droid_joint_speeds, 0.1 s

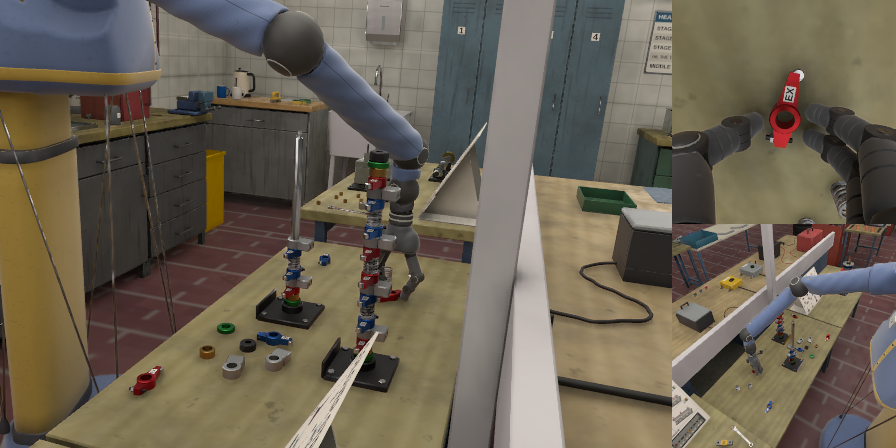R joints 70 22 -110 63 -58 -5 -9, 841 -176 25, -1 0 -100, -79 62 0, 42, tips 0 -33 176, 15 32 178, -15 32 179. Torso joints 907. Base. Camera 650 -1614 602, 2 96 -28, 100 -1 6

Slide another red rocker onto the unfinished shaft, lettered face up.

[0.00, 0.00, 0.00, 0.00, 0.00, 0.00, 0.00, 0.87, 0.000, 0.039, 0.000, 0.000, -0.040, 0.000, 0.000, -0.040, 0.000, 0.000, 0.000, 0.000, 0.00]
